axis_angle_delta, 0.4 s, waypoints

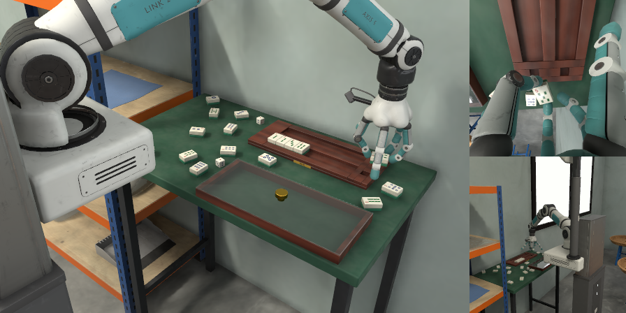R 695 -266 69, 4 0 -100, 62 -78 2, 39, tips 0 -28 146, 108 -35 134, 15 21 146, -17 23 147, -107 -35 134. Base. Camera -209 -632 612, 63 58 -52, 68 -73 1

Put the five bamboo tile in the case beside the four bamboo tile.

position: -3.2 7.1 0.4; rotation: 0.06 -0.04 -1.00 43.8; gripper: 3.7; thumb: 0.0 0.2 -0.1; index: 0.2 -0.1 -0.2; middle: 0.0 0.0 0.0; ring: 0.1 -0.1 -0.1; little: -0.1 0.0 0.0
base: 0.0 0.0 0.0
